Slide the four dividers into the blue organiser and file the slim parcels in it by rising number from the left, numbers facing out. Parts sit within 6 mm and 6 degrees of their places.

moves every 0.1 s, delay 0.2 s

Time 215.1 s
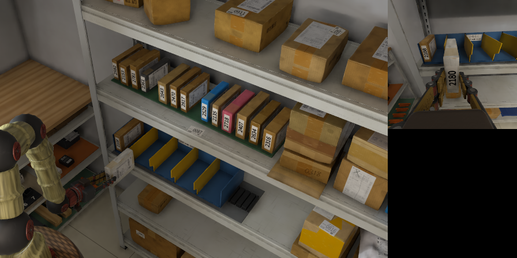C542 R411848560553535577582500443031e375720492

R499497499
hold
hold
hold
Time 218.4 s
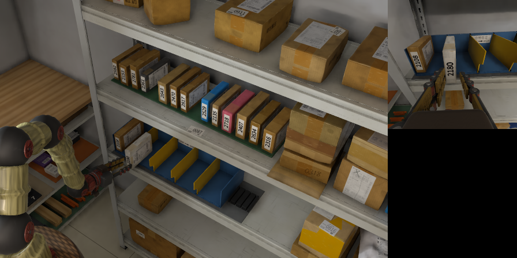C542 R425853583553535577582500443031e385728499

hold
hold
hold
hold
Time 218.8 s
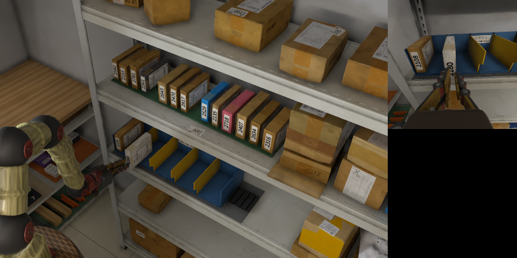C542 R425853583553535577582500443001e385728499

hold
hold
hold
R501497498
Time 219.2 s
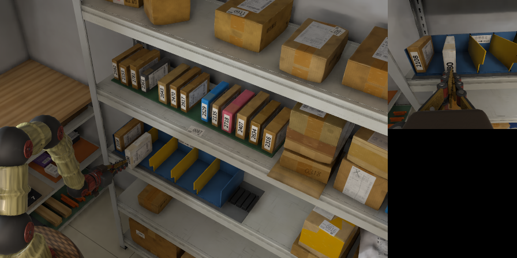C542 R425852583553535577582500443000e385728499

hold
hold
hold
R504499505
R509500512
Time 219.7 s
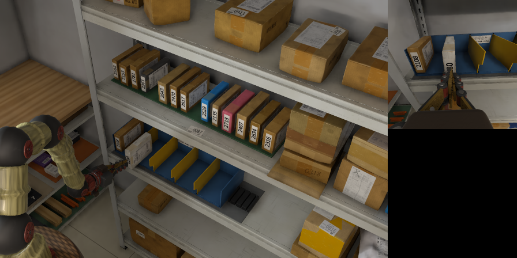C542 R425852583553535577582500443000e385727499

R513499519
R516499521
R517497523
R516499521
